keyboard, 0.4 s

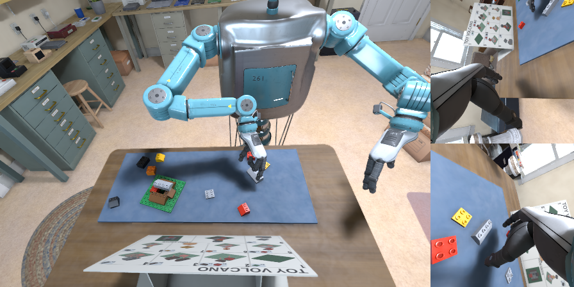R 71 618 441, -29 94 -17, 52 0 -85, 58, tips 15 -3 124, 15 96 125, 7 43 74. L 420 528 327, 20 94 -28, 81 0 58, 96, tips 15 12 123, 21 -106 124, 4 -106 125. Base. Camera 685, -6 73 68, 100 9 0

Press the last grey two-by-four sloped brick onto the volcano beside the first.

R> d17 f3 w2 e2
